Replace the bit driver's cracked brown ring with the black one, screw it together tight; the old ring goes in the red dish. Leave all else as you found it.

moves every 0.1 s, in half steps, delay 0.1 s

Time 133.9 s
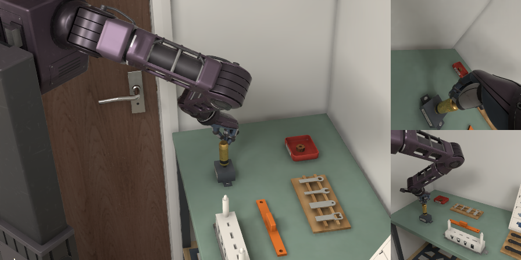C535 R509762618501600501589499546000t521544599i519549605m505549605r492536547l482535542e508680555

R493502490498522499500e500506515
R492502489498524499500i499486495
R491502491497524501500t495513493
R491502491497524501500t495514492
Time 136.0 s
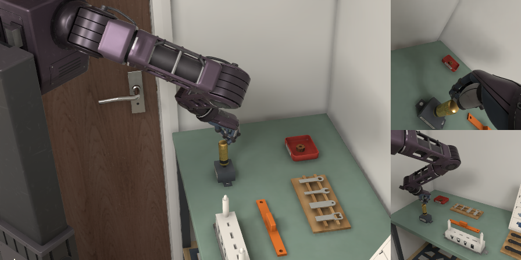C535 R510762618501600502598499520000t517545599i520549605m504544603r492536547l482535543e508682559

Rt496470505i501516502m501518502r500498507l500499504
Rt496467506i500514501m501516502l500499504
Rt495466505i499507499m500507500r500500504l500500502
Rt495464505i500501499m500502500l500500501
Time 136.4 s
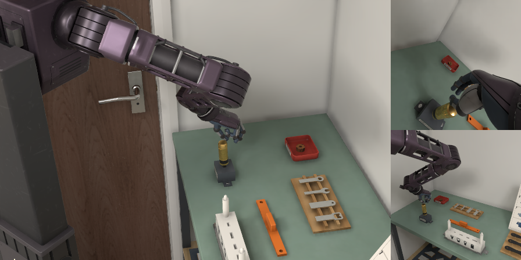C535 R511761619502600502598498520014t516536599i520563607m505562605r492533554l482533548e508682559

Rt494461504l500500501
Rt494460504i500499500
Rt494460503l500500501
R476508489496484503500t494458502l500500501
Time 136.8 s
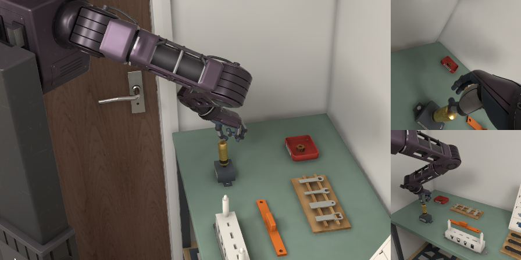C535 R512761619502600502598498519019t515531600i520563606m505563605r492534555l482533549e508682559

R473512483494460504500t494455500
R472514480496442505500t494454499
R472516480496436503500t493454499l501500501
R474516481496436503500t493454499
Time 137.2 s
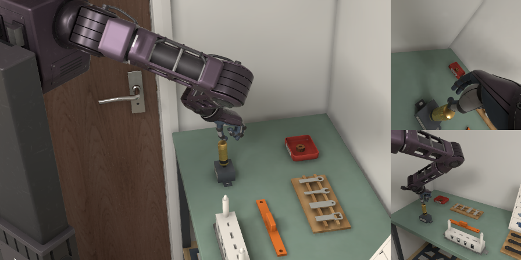C535 R512761619501600501588498547018t516532602i520563606m505563605r492534555l482533550e509679555

R476516480496434503500t493455500e503476475
R477516478496436503500t494456500
R481516475496436503500t494458500
R483516474496450503500t495459500
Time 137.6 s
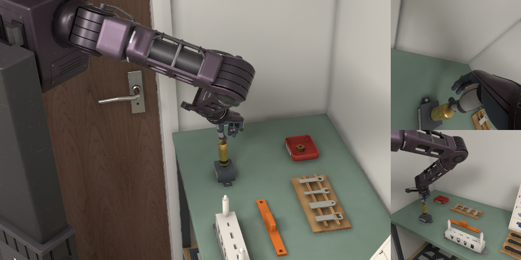C535 R510760620501600501558498581017t514533601i520563606m505563605r492534555l482533550e509673550

R486516474497474501500t496460501
Rt497460502
Rt498461503
Rt499462503
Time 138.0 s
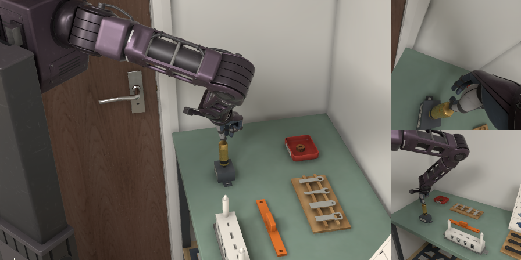C535 R510761620501600501544498590015t514535599i520563606m505563605r492534555l482533550e510671549

Rt499463503
Rt500463504
hold
Rt500464505
R493506488t500464505
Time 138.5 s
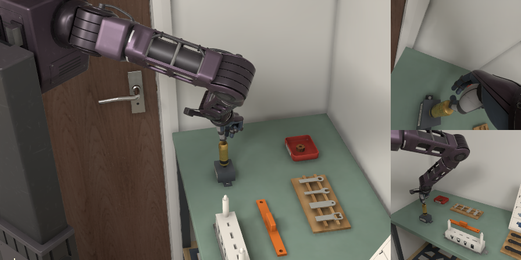C535 R510761619501600501544498590014t515536598i520563606m505563605r492534555l482533550e510672549

R499498502
R501490507t500466504
R497486501497498501500
R495484496
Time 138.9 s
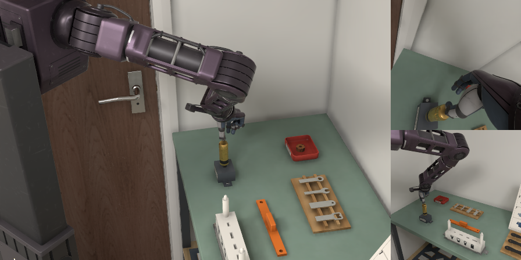C535 R511759621501600501544499590032t516518602i520563606m505563605r492534555l482533550e510670550

R496476498t499493500
R495476497t497509502
R492484489t497513502
R490492484
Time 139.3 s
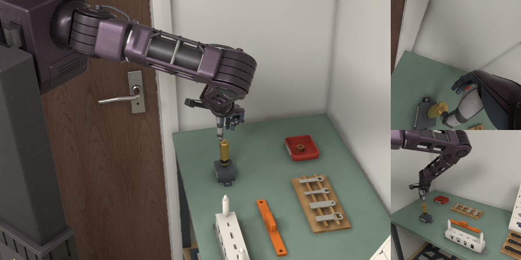C535 R510755620500600500543500590043t514507604i520563606m505563605r492534555l482533550e511668549

R489496482
R491498487
Rt500501500
hold
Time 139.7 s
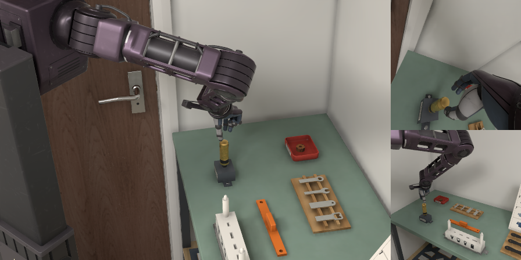C535 R509754617500600500543500590035t513515604i520563606m505563605r492534555l482533550e510667545

R497500501
hold
hold
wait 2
R499520502t500505500i500493499m500495500
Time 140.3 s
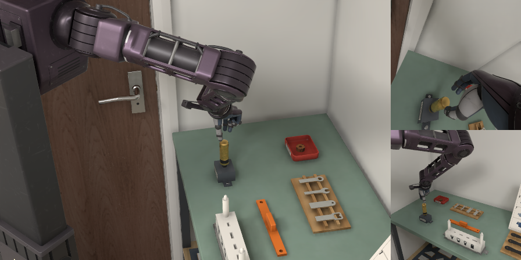C535 R508754617500600500543500590035t513516604i520563606m505563605r492534555l482533550e510667545

R497538501e500520518
R497542501i500493500m500495500
R499532502t500504500i500495500m500495500
R497518501t500504500i500495500m500495500
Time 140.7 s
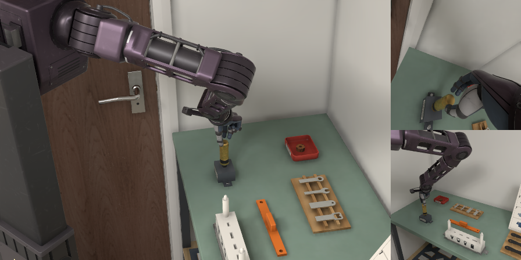C535 R509760617500600500543500590025t513520604i520557605m505558605r492534555l482533550e510670548

Rt500499500i500494500m500495500
Rt500499500i500499500m500495500
Rt501507499i499497499m500498499
Rt502520494i498494497m500495497r500500498l500500498
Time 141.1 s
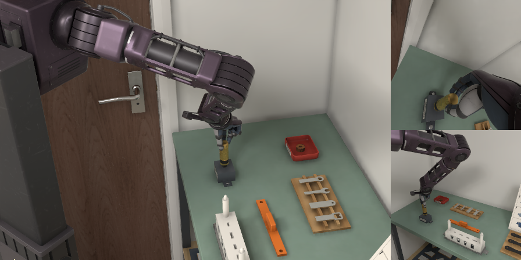C535 R508762617500600500543500590022t512519605i520553606m505553606r492534555l482533550e510672549

Rt503527491i498490496m500492495
R499500502500504500500t502520494i499491497m500492497r500500497
R499500502500516500500i499489496m499491496l501500498
R497498501500530500500r500500498
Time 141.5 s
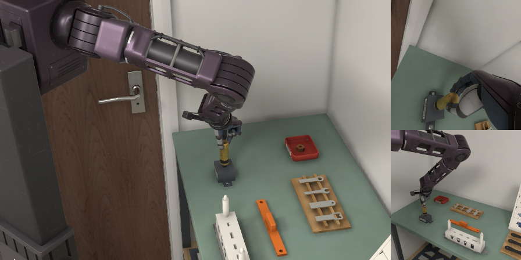C535 R509763617500600500544500590018t513523604i520554605m506554605r492534553l482533548e510672549

R497500501500536500500t502519494i498489497r500500498l501500498
R497500501500538500500
R498498499500538500500t504521493m500490496r500500498l500500498
R500500500500538500500t506523492i497489496m500488495r500500498l500500498e500512515
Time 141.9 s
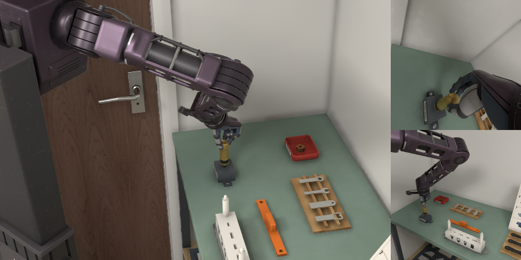C535 R508763617500600500564500577018t510523604i521552605m505554605r492534551l483533546e509675550

R500500500500538500500t508525491i497487495m500487494r500500498
R497498501500538500500t509526490i497486495r500501498l500501498
R497500501498538499500m500488495
R497500501498538499500
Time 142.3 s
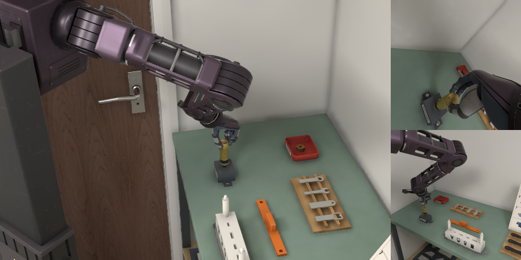C535 R509763617500600500583500556017t508523604i521552605m505553605r492534549l482533544e509678553

R497500501500538500500
R498500499500534500500t510526490m499487494r499501499l500501499
R498500499500522500500
Rt513526490m499486494
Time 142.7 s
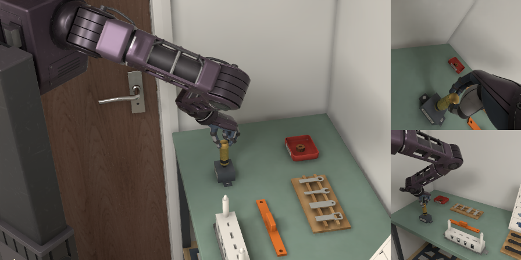C535 R508763617500600500595500532016t508524604i522551605m506554605r492535548l482534543e508681556

hold
R498500499500500500500
Rt514527489i496488495r500501500
hold
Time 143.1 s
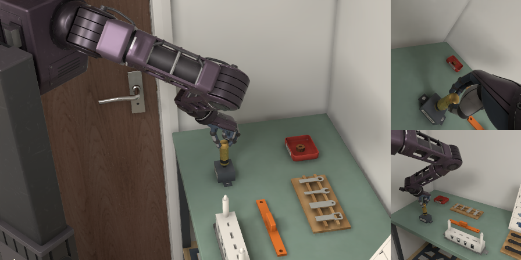C535 R508763617500600501596500529017t508523604i522551605m506554605r491535547l482535543e508682557

hold
hold
R498498499500498500500t508516496i498493498m499492497
R498494499498496499500t500502500i500499500m500499500
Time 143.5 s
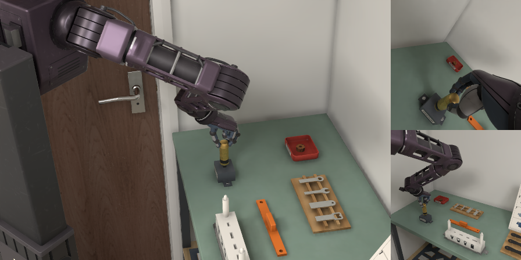C535 R508763617500600501595500530017t510523604i521552605m506554605r491536547l482535543e508682557

R497480501498496499500t499498500i500502500m500502500
R497460501500496500500t499496500i500503500m500504500
R493438497500494500500t500492499i500510499m500509499r500500501l500500501
R486430493500492500500t502488500i500515500m500512500r500498503l500499503
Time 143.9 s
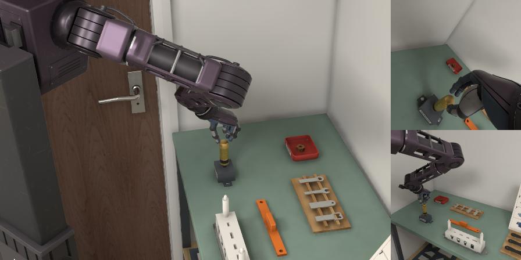C535 R508757617500600500594500533023t510520604i521554605m506557605r491536547l482535543e508679555

R472432485500492500500t502491500i499512500r500498505l500498505
R462444478500490500500t502495500r500500504l500499503
R464460479500492500500t501499500r500500502
R475474484500494500500t501500500r500500502l500500501
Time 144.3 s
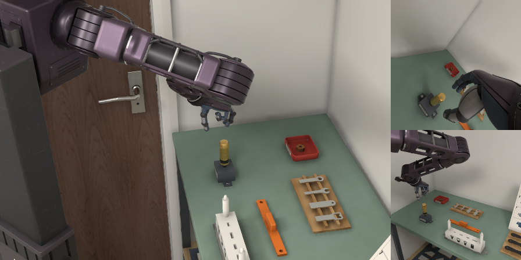C535 R503744613500600500592500539045t512510604i520568605m506568605r492535552l482533547e509673548

R486488491
R494496499
Rr500500502l501500501
Rl501500501
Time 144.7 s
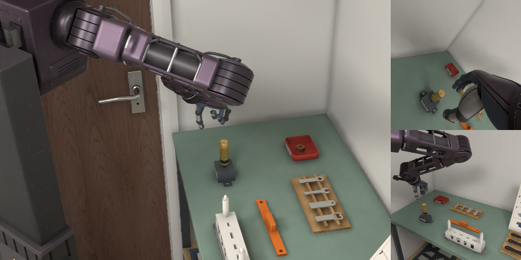C535 R500741611500600500591500541045t512510604i520568605m506568605r492534553l481533548e509672546

hold
Rr500500501l500500501
Rl500500501
hold
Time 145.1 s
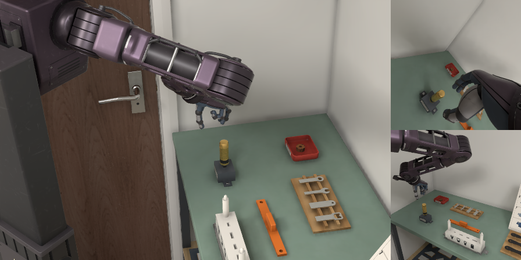C535 R500741611500600500591500541045t512510604i520568605m506568605r492534555l482533549e509672546

hold
Rl500500501
hold
hold
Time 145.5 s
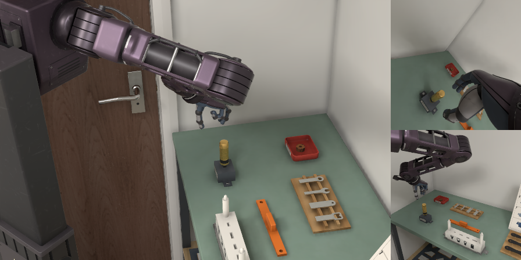C535 R500741611500600500591500541045t512510604i520568605m506568605r492534555l482533549e509672546

done
